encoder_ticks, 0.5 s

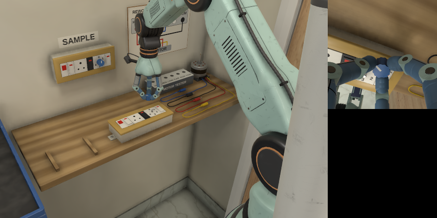R joints 24 38 82 5 56 87, 509 -225 935, -4 3 -100, -40 -92 -1, 17, tips 0 -17 146, 13 8 146, -15 8 146. Torso joints 278. Base. Camera -56 456 1470, 49 -67 -56, -79 -61 5
2318,2478,2977,2101,2689,3041,17,0,-17,146,13,8,146,-15,8,146,278,0,0,2048

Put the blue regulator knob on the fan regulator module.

2319,2443,3043,2115,2645,3267,2,0,-8,142,3,3,141,-5,1,141,278,0,0,2048
